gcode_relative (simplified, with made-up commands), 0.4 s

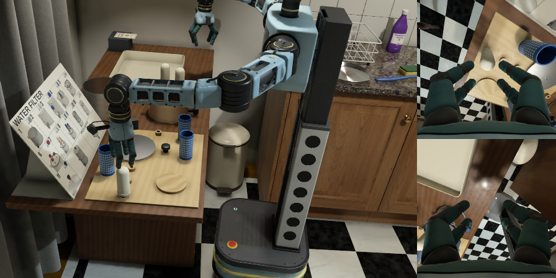R 379 -295 1042, 0 1 -100, -87 -49 0, 55, tips 18 -36 131, 19 36 131, -19 36 131, -19 -36 131. L 508 512 955, 0 -1 -100, 51 -86 0, 40, tips 19 28 131, 19 -28 131, -19 -28 131, -19 28 131. Base. Camera 193 1479 1681, 6 -84 -54, -99 -12 7

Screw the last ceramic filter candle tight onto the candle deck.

T1 G91 G1 X0.0 Y0.0 Z0.0 A0.0 B0.0 C0.0 S55.6
T2 G91 G1 X1.4 Y-0.8 Z-21.4 A0.0 B0.0 C0.0 S29.1
T2 M100 (thumb) 0.0 -5.1 -1.0
T2 M100 (index) 0.0 9.1 -1.9
T2 M100 (middle) 0.0 9.2 -2.0
T2 M100 (ring) 0.0 -10.1 -1.9
